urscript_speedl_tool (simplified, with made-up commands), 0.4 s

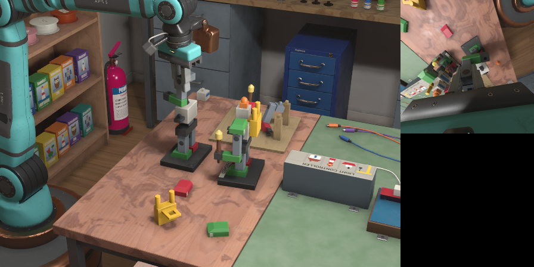R -48 676 1513, 5 99 9, -73 -2 68, 20. Camera 937, 0 48 88, 100 0 0

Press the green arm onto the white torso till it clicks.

speedl(in_tool([0.040, 0.030, 0.159, -0.02, -0.04, -0.60]), a=5)
rq_move(255)
